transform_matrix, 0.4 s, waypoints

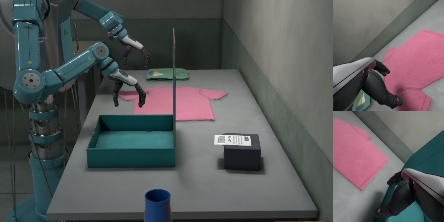R 388 -243 97, 0 0 -100, 100 0 0, 74, tips 15 3 124, 21 91 125, 4 93 125. L 396 116 147, 0 0 -100, -99 -16 0, 74, tips 15 -3 124, 21 -91 125, 4 -94 125. Base. Camera 528 -1893 681, 0 94 -35, 100 0 -1
right matrix: 0.000 1.000 -0.001 0.388 1.000 0.000 -0.002 -0.243 -0.002 -0.001 -1.000 0.097; gripper: 0.074; thumb: 0.015 0.003 0.124; index: 0.021 0.091 0.125; middle: 0.004 0.093 0.125
left matrix: 0.159 -0.987 0.000 0.396 -0.987 -0.159 0.001 0.116 -0.001 -0.001 -1.000 0.147; gripper: 0.074; thumb: 0.015 -0.003 0.124; index: 0.021 -0.091 0.125; middle: 0.004 -0.094 0.125
base: 0.000 0.000 0.000

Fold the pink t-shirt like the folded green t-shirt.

right matrix: -0.001 1.000 0.000 0.397 1.000 0.001 0.000 -0.217 0.000 0.000 -1.000 0.096; gripper: 0.060; thumb: 0.015 0.009 0.124; index: 0.021 0.083 0.125; middle: 0.004 0.085 0.125
left matrix: 0.215 -0.977 0.001 0.378 -0.977 -0.215 0.000 0.116 0.000 -0.001 -1.000 0.119; gripper: 0.061; thumb: 0.015 -0.009 0.124; index: 0.021 -0.083 0.125; middle: 0.004 -0.086 0.125
